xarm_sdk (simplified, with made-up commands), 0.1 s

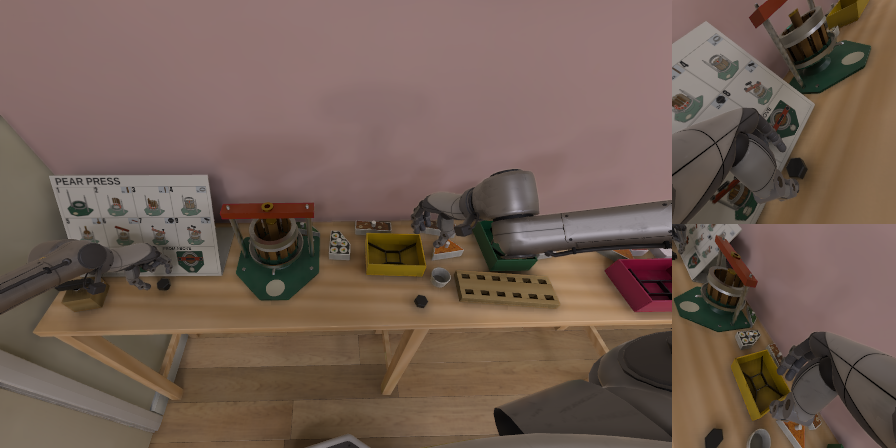R 508 -349 1057, -1 0 -100, 96 28 0, 39, tips 14 23 134, 25 78 136, 7 78 135, -11 79 131. L 674 340 896, 0 0 -100, -65 76 0, 29, tips 13 -20 134, 17 -82 135, 7 -47 80, -11 -43 72. Base. Head -15 48. Camera 132 -21 1599, 64 -17 -75, -26 -97 0
right.set_servo_cartesian([507.8, -349.4, 1056.9, -179.7, -0.3, 106.4])
right.set_gripper_position(320)
right.move_thumb(14.1, 23.0, 134.0)
right.move_index(25.3, 78.2, 135.8)
right.move_middle(6.8, 78.3, 135.4)
right.move_ring(-11.0, 78.7, 131.5)
left.set_servo_cartesian([673.5, 339.7, 896.3, -179.9, -0.2, -139.8])
left.set_gripper_position(234)
left.move_thumb(13.5, -19.6, 134.1)
left.move_index(16.5, -81.6, 135.4)
left.move_middle(6.7, -47.1, 80.4)
left.move_ring(-10.6, -43.1, 71.5)
base.move(0.0, 0.0, 0.0)
head.move(-15.1, 48.1)

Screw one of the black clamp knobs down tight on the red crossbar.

right.set_servo_cartesian([507.5, -349.7, 1056.9, -179.7, -0.3, 106.4])
right.set_gripper_position(322)
right.move_thumb(14.0, 22.5, 134.0)
right.move_index(25.3, 78.4, 135.8)
right.move_middle(6.8, 79.0, 135.3)
right.move_ring(-11.0, 78.9, 131.5)
left.set_servo_cartesian([674.2, 340.6, 894.4, -180.2, 0.2, -140.3])
left.set_gripper_position(235)
left.move_thumb(13.3, -19.8, 134.2)
left.move_index(16.5, -81.4, 135.5)
left.move_middle(7.4, -47.2, 80.1)
left.move_ring(-10.6, -43.0, 71.5)
base.move(-0.2, -0.1, 0.0)
head.move(-14.9, 48.0)
